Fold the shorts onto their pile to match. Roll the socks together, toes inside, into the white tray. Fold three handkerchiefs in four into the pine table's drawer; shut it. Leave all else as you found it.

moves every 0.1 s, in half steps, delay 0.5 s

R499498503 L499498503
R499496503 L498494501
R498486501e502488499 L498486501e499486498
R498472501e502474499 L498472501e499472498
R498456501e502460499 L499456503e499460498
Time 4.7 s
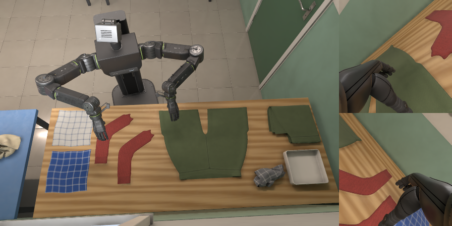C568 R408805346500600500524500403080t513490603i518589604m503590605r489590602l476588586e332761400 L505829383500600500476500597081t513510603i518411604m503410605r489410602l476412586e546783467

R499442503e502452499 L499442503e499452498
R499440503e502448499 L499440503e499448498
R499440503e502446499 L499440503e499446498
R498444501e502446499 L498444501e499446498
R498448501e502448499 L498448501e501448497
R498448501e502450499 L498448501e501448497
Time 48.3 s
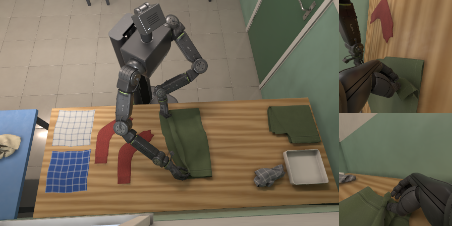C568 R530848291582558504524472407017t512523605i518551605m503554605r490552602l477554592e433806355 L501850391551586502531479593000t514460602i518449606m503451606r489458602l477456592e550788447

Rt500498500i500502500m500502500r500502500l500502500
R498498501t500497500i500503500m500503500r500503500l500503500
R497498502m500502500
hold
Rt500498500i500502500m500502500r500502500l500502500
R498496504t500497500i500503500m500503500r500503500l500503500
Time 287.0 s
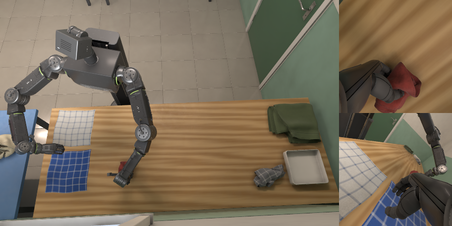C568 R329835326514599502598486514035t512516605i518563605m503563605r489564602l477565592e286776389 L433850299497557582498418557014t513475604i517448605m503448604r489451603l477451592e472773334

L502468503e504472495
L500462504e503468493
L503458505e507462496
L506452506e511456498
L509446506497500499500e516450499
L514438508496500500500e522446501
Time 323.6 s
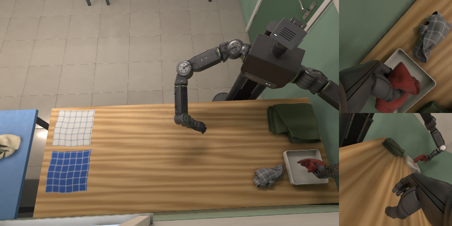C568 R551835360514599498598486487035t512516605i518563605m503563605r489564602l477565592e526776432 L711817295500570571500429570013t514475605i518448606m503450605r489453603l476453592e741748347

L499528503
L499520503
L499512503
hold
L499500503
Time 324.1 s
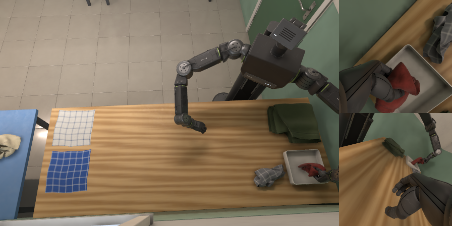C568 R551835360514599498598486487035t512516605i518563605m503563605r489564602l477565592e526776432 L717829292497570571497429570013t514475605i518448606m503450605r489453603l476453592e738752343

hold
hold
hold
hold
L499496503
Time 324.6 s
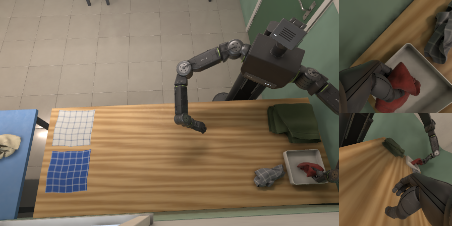C568 R551835360514599498598486487035t512516605i518563605m503563605r489564602l477565592e526776432 L717832292497570571497429570013t514475605i518448606m503450605r489453603l476453592e737754343

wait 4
L498502508
L498506513
L499510517503500501500
L501512521
L500514523503500501500
L500514523503500501500
L500516523504498500500
L500516523507498500500
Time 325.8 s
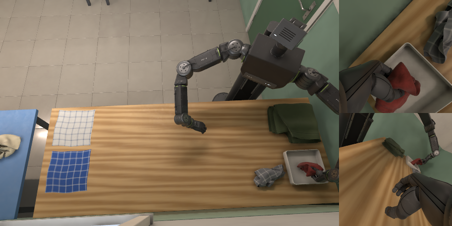C568 R551835360514599498598486487035t512516605i518563605m503563605r489564602l477565592e526776432 L716833293498570571497429570013t514475605i518448606m503450605r489453603l476453592e738754343

L499518524507500500500
L499518524507500500500
L500518523507500500500
L501520525507500500500
L501520521509500499500
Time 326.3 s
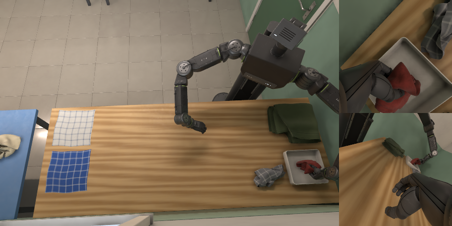C568 R551835360514599498598486487035t512516605i518563605m503563605r489564602l477565592e526776432 L717836297497568573497427568013t514475605i518448606m503450605r489453603l476453592e739754344

L500520519509500499500
L501522516510500501500
L498524513510500501500
L498526513510500501500
L499526510510500501500
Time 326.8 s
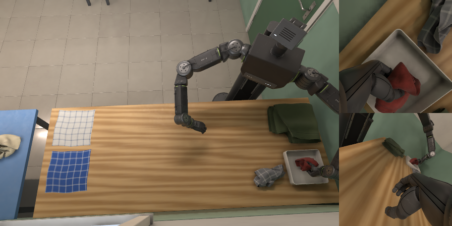C568 R551835360514599498598486487035t512516605i518563605m503563605r489564602l477565592e526776432 L717841302497564577497423564013t514475605i518448606m503450605r489453603l476453592e739756344

L500522507509500499500
L500518507507500500500
hold
hold
hold
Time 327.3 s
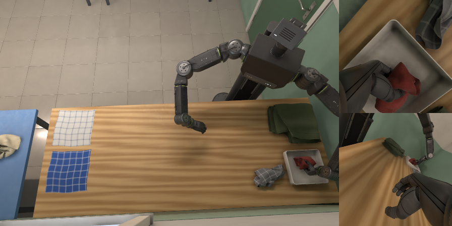C568 R551835360514599498598486487035t512516605i518563605m503563605r489564602l477565592e526776432 L716846305496557582498418557013t514475605i518449606m503450605r489453603l476453592e736759342

hold
hold
hold
L500498500497500499500
L500500500493500500500
L501500497488500500500t500488497i499507498m500502500r501501500l500499500
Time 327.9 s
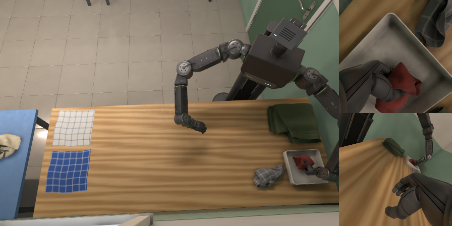C568 R551835360514599498598486487035t512516605i518563605m503563605r489564602l477565592e526776432 L716849305496555584498416555013t514475605i518449606m503450605r489453603l476453592e733761341

L501500497486500499500t499495499i499501499m500499500r501496500l500495500
L500500496485500498500t499499499i500498499m500497500r501494499
L500500496483500499500t499499499r500494499l501494500e518496515
L499500494481500500500t499501499i500497499m501495500r500493499l500493500
L500498493481500500500i500498500
L500498493477500500500t499504499i500495500m501493500r500495500l500493500
L500498493474500500500i500496500r500498500
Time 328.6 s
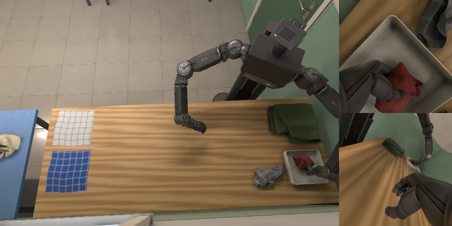C568 R551835360514599498598486487035t512516605i518563605m503563605r489564602l477565592e526776432 L716849304497560580498420560015t513476605i517447606m503449605r489450603l476450592e735761342

L500498493471500499500t500506500i500493500m500495500r500496500l500494500
L502498492468500498500i500497500m499498500
L500496488464500499500t500508500i500496500m499496500r500494500l500494500
L500496488462500500500t500503500r500496500
L499496487462500500500t500504500i500495500m500495500r500494500l500494500e529504532
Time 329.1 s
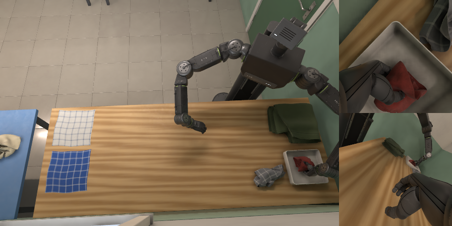C568 R551835360514599498598486487035t512516605i518563605m503563605r489564602l477565592e526776432 L717850302497571571497429571026t512480604i518442605m504441605r489441602l477441592e740759345

L499494484462500500500t501501500i500497500m500497500r500497500l500497500e527508533
L501492478460500499500t501504500i500495500m500495500r500495500l500495500
L500490474458500500500t501502500i500498500m500498500r500498500l500498500
L500486477462500500500t500504500i500496500m500496500r500496500l500497499
L499482484472500501500
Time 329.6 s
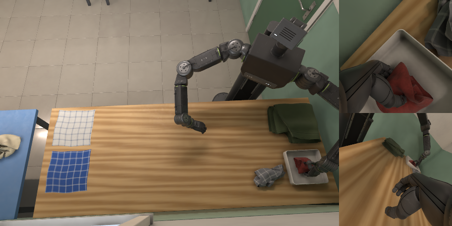C568 R551835360514599498598486487035t512516605i518563605m503563605r489564602l477565592e526776432 L717850299499586551496449586040t512488604i518436605m503435605r489435602l477433592e746758351

L500474493t500503500
L500468500t500501500
L499460503t500499500
L499456506
L499454506
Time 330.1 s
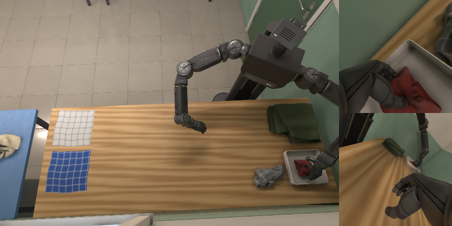C568 R551835360514599498598486487035t512516605i518563605m503563605r489564602l477565592e526776432 L717849293499597525496475597049t513492604i518430605m503430605r489430602l476428592e751759357

L497454507
L495456510500502500500
L490456514500506500500
L478456521500512500500
L466456528500516500500
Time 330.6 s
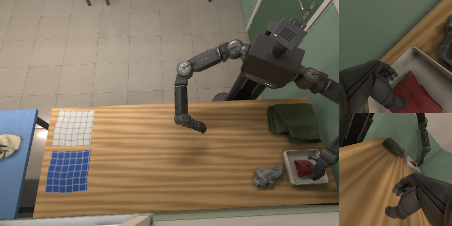C568 R551835360514599498598486487035t512516605i518563605m503563605r489564602l477565592e526776432 L717842292499598521496479598051t513493604i518429605m503429605r489429602l476427591e754758361

L455458537500518500500
L450458540500518500500
L451464539500516500500
L459470532500514500500
L474482523
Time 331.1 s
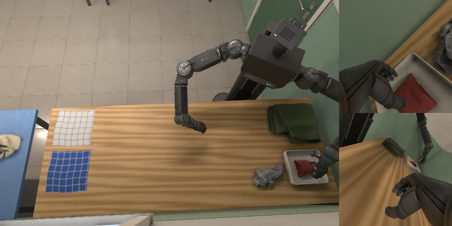C568 R551835360514599498598486487035t512516605i518563605m503563605r489564602l477565592e526776432 L714832295500598521500479598051t513493604i518429605m503429605r489429602l476427591e757757365

hold
hold
hold
hold
L488500500499494498500t500499500i500502500m500501500r500501500l501501500
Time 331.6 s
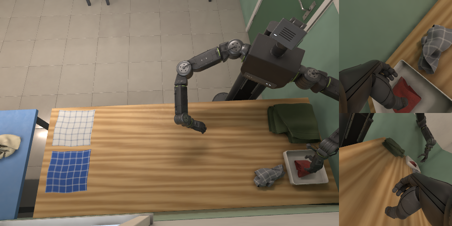C568 R551835360514599498598486487035t512516605i518563605m503563605r489564602l477565592e526776432 L705825302503598520512480597051t513493604i518429605m503429605r489429602l476427591e758756368

L475504501498486497500t500497500i500503500m500503500r500503500l501502500
L461506501497476495500t500495500m500501500
L452508499498470492500t500497500i500502500m500502500l500503500
L447508498496466490500t500497500r500502500
L445510499496462490500t500493500i500504500m500503500r500503500l500503500
L446512500494460490500t499500500i500501500m500501500e443498430
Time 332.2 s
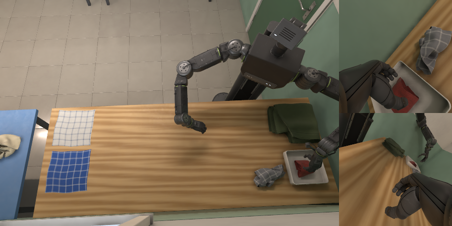C568 R551835360514599498598486487035t512516605i518563605m503563605r489564602l477565592e526776432 L703824303503598520511480597050t513492604i518429605m503429605r489429602l477427591e758756367

L449514501494460490500t500496500i500503500m500501500r500503500l500502500e439496432
L455520500495462489500t500501500m500502500
L458526497499464487500t500498500m500501500r500502500l500502500
L461538498501464486500t500493500i500504500m500502500e415490430
L464544499499464484500t500498500i500503500m500504500r500502500l500502500e403480431
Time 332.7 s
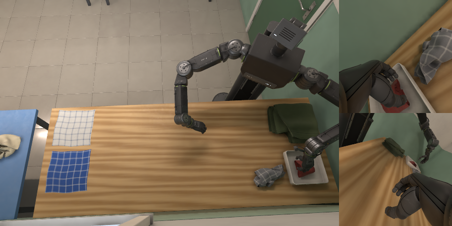C568 R551835360514599498598486487035t512516605i518563605m503563605r489564602l477565592e526776432 L693827302504598519487481597040t513486604i518433605m503432605r489433602l477431591e751756357

Re501498497 L472542496498468485500t500497500m500502500e405476441
L479534496497474488500t500502500m500503500e419480456
L487522498498484492500
hold
hold
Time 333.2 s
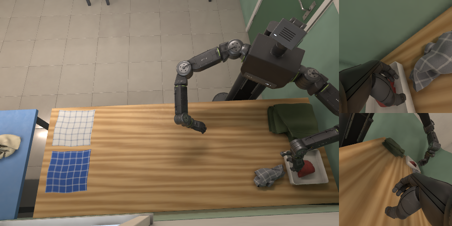C568 R551835360514599498598486487035t512516605i518563605m503563605r489564602l477565592e526776432 L683834301508598520456486589033t513482604i518437605m503435605r489436602l477434591e733755340

hold
hold
hold
hold
hold
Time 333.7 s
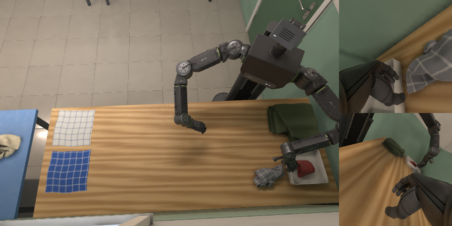C568 R550835360514599498598486487035t512516605i518563605m503563605r489564602l477565592e526776432 L680839300512597520445490583033t513483604i518438605m503438605r489437602l477435591e723753334

L501500502
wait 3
L501504502502498496500t500497500i500501500m500501500r500501500l500501500
L500510500504498495500t501493499i500504500m500502500r500502500l500502500
L499514498505498492500t500499500i500501500m500501500
L498518497506498491500t500495499i500503499m500502499r500502500l500502500
L499520498505498490500t499502500i500499500m500501500e463506485
L499522498505498490500m500499500l500502500e464506487
L498520501t500498500i500501500m500500501e467504488
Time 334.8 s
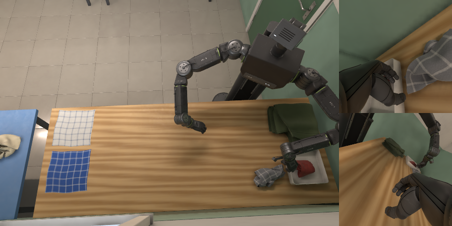C568 R551835360514599498598486487035t512516605i518563605m503563605r489564602l477565592e526776432 L680839300512597520445490583033t513483604i518438605m503438605r489437602l477435591e723753334

L498522501502500496500t500501500i500501500m500501500r500501500e477510493
L498522501t500498500m500501500
L497522502t500501501m500502500
L497522502t500497500i500501500m500501500
L495520503500500500500t500501500m500501500l500501500
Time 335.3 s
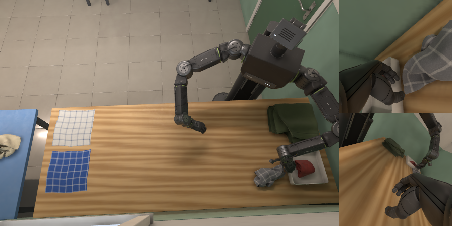C568 R551835360514599498598486487035t512516605i518563605m503563605r489564602l477565592e526776432 L680843300518595524443490582027t513480604i518440605m503440605r489440602l477438591e717754332

L497518502t500501500
L497514502
hold
hold
hold
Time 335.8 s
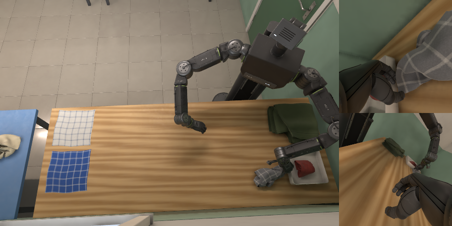C568 R551835360514599498598486487035t512516605i518563605m503563605r489564602l477565592e526776432 L679848300520595526443490581025t513479604i518441605m503441605r489441602l477439591e713757330

hold
Lt500499500r500502500l500502500
Lt501494499i500502500m500502500
Lt500499500i500499500m500501500
Lt500494499i500503500m500502500
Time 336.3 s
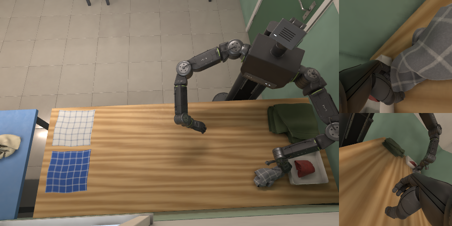C568 R551835360514599498598486487035t512516605i518563605m503563605r489564602l477565592e526776432 L679851300520595526443490581026t512480604i518442605m503441605r489441602l477440591e711758330

Lt500500501i500501500m500502500r500502500l500502500
Lt500499500i500501500m500501500
Lt501494498i500503499m500502499r500502500
Lt500499500i500501500m500501500
Lt500495499i500502500m500501500r500502500l500502500
Lt499502502i500502501m500502501
Lt500498500i500501500m500501500
Lt500502501i500501500m500502500
Lt500499500i500501500r500505500l500505500
